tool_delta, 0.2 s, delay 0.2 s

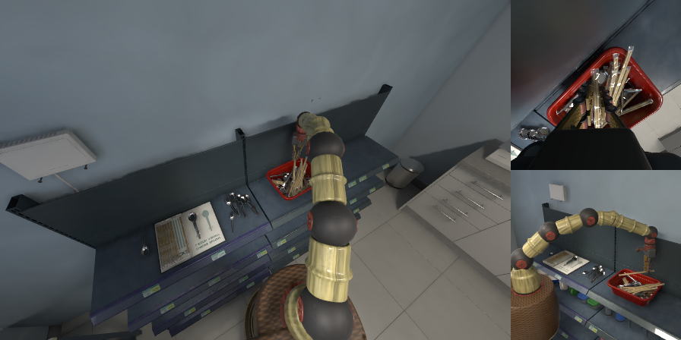R 260 780 794, 0 100 1, 98 1 -20, 11. Base. Camera 957, 0 75 66, 100 0 0

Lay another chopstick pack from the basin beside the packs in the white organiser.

R403416493499500453489 B500500500
